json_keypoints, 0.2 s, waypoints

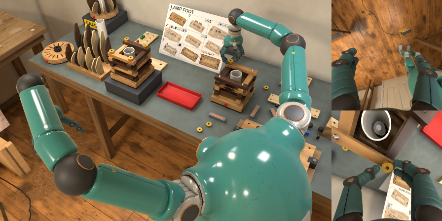R 558 -437 188, 0 0 -100, 53 85 0, 30, tips 0 -24 145, 12 23 147, -12 23 146. L 401 457 358, 0 -1 -100, 0 -100 1, 126, tips 0 75 145, 12 -74 147, -12 -74 147. Base. Camera -316 449 1112, 60 -34 -73, -53 -84 -5
{"right": {"points": [558.6, -436.4, 307.5, 545.2, -457.8, 187.6, 571.5, -415.7, 187.4], "thumb": [0.0, -24.0, 145.3], "index": [11.5, 22.5, 146.5], "middle": [-11.5, 23.0, 146.3]}, "left": {"points": [400.4, 458.3, 478.4, 400.9, 384.4, 358.9, 400.7, 530.5, 357.9], "thumb": [0.0, 75.1, 145.4], "index": [11.5, -74.1, 146.5], "middle": [-11.5, -74.1, 146.5]}, "base": [0.0, 0.0, 0.000]}

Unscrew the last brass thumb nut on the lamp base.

{"right": {"points": [557.7, -435.4, 306.8, 532.2, -437.3, 187.0, 582.0, -433.3, 186.7], "thumb": [0.0, -23.4, 145.2], "index": [11.5, 22.4, 146.6], "middle": [-11.5, 22.4, 146.9]}, "left": {"points": [400.8, 457.4, 478.2, 401.0, 384.3, 358.3, 400.9, 530.4, 358.2]}, "base": [0.4, 0.2, 0.000]}
